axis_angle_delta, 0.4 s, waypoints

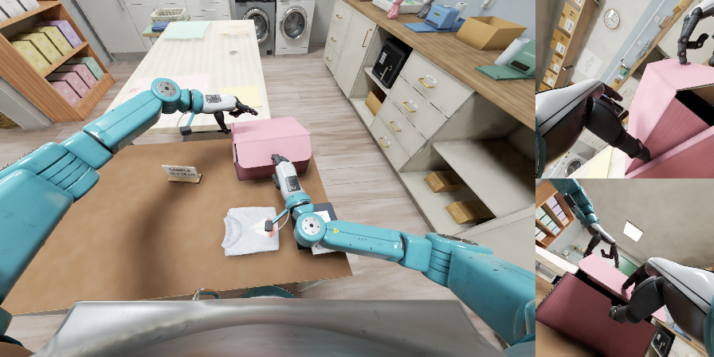R 489 -21 931, 77 28 -56, 57 6 82, 28, tips 15 17 124, 15 76 125, 6 44 75. L 639 91 987, 27 -39 -88, -23 86 -46, 72, tips 16 12 123, 15 -106 123, 6 -44 74. Base. Head 0 54. Camera 137 0 1364, 58 0 -81, 0 -100 0

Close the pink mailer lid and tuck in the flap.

right position: 0.0 0.0 0.0; gripper: 2.8; thumb: 0.0 0.0 0.0; index: 0.0 0.0 0.0; middle: 0.0 0.0 0.0
left position: 0.5 -0.4 -2.4; rotation: -0.93 0.00 -0.36 3.9; gripper: 7.2; thumb: 0.0 0.0 0.1; index: 0.0 0.1 0.0; middle: 0.0 0.0 0.0
